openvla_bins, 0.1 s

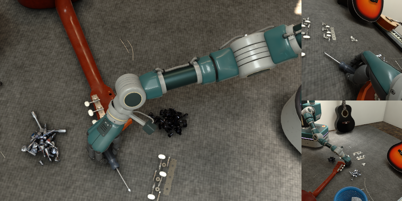R -119 154 1026, 2 58 82, -78 52 -35, 20, tips 16 29 125, 21 64 126, 4 63 125, -13 61 122, -27 60 109. Camera 1004, 8 -46 -88

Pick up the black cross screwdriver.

128 129 127 128 128 128 12 128 128 128 128 128 128 128 128 128 128 128 128 128 128 128
